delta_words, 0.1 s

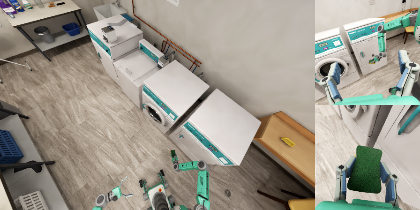R 404 1631 26, -3 64 76, 100 0 5, 53. L -109 1096 -221, 90 15 40, 41 -2 -91, 116. Base. Camera 2276, 10 90 43, 99 -11 0

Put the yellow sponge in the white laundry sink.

R near 1 tipaway 0 close 1 L near 1 tipaway 0 B538544563
